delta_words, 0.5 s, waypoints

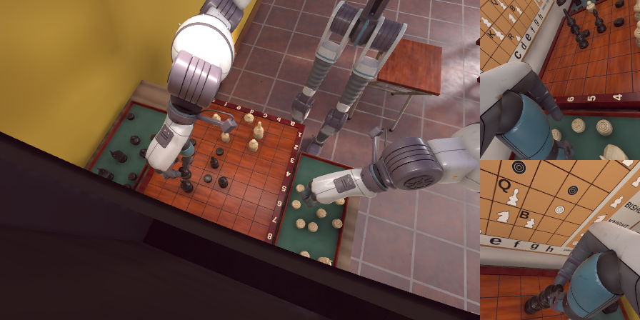R -163 554 204, 0 100 0, -76 0 -65, 1, tips 21 43 153, 24 73 155, 9 55 83. L 212 647 151, -1 100 -3, 97 2 24, 20, tips 21 -30 153, 23 -86 155, 9 -54 92. Base. Camera 754, -1 93 38, 100 1 0

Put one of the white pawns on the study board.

R right 27 down 71 near 23 tipaway 0 close 1t501504499i500497499m500500500 L right 36 down 45 near 33 tipaway 1 ccw 1t500500500i500500500m500500500 B500500500
